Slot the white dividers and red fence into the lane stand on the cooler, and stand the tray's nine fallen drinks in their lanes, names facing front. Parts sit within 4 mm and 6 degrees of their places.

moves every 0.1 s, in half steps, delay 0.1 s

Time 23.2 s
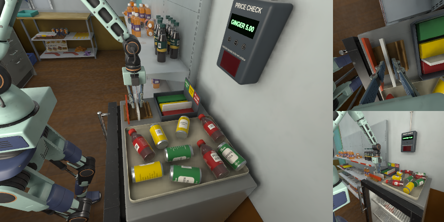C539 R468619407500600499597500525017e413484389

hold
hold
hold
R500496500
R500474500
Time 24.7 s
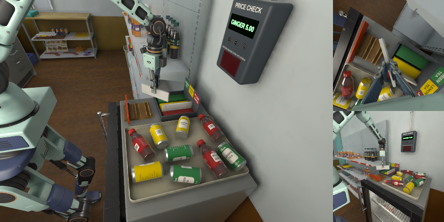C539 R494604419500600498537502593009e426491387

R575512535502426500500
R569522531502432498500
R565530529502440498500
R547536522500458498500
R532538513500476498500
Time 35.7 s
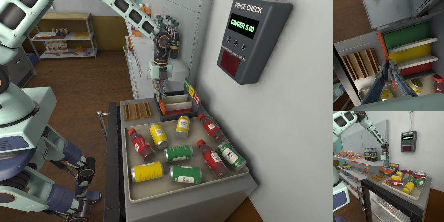C539 R497615415500600499597500525007e427496393

R500510500
R500510500
R500512500
R500512500
R500514500
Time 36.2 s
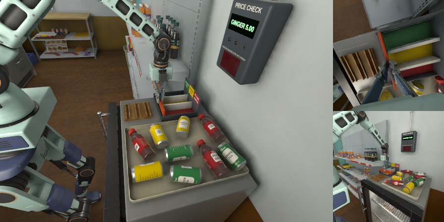C539 R497617415500600499597500525007e428497394

R498514500
R498512500
R500512500
R500512500
R500512500
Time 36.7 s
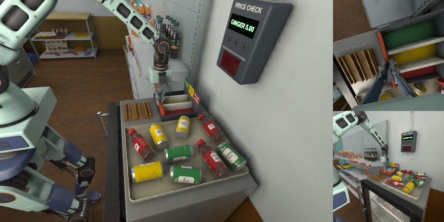C539 R497620415500600499597500525007e429498394

R500512500
R500512500500500500500
R500512500
R498512500
R498514500
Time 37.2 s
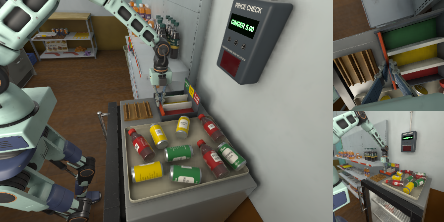C539 R497623415501600499597500525007e430499395

R500514500
R500516500
R500520500
R500524500
R500528500
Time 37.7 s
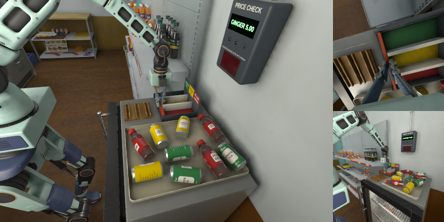C539 R497623415501600500597499525007e430500395

R502502502
R500502500
hold
R500502500
hold
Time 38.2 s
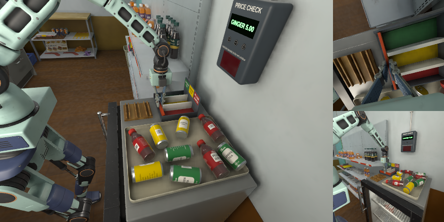C539 R497623415501600500597500525007e430500395

hold
R500500500
hold
hold
hold
R500500500500500500514
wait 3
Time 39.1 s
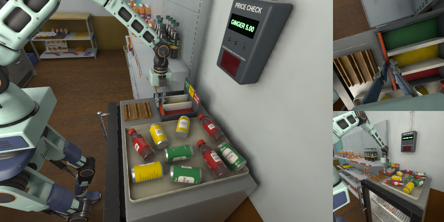C539 R497623415500600500597500525020e430500395

R500498500
R500478500
R500456498500496500500
R506454490494478502500
R515464479490458502540
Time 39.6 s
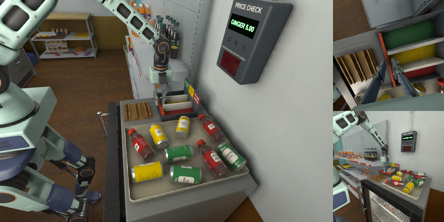C539 R497617414500600499596500529021e428497393

R521476469486438505540
R526478461482424507540
R530482459482418511537
R530486459481416513500
R530490457481414517500
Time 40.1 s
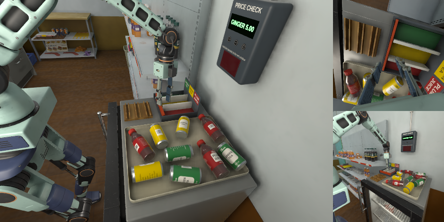C539 R504610405498599483557514581063e433499390

R528490457479416521500
R530492457481418523500
R530494459483418525500
R530496457483420529500
R530498457481420533500
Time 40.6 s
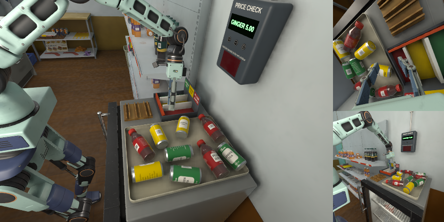C539 R512608393497594465478534591067e441507388

R530500457481422535500
R530500457482422539500
R530502461484428539500
R528506461485436537500
R521510471487448532500
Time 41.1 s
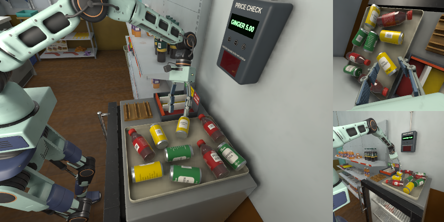C539 R520608382496585448415524546067e448517386

R515512479491462526500
R511514486495478514500
R506514492498490506500
R502510498
R500506502
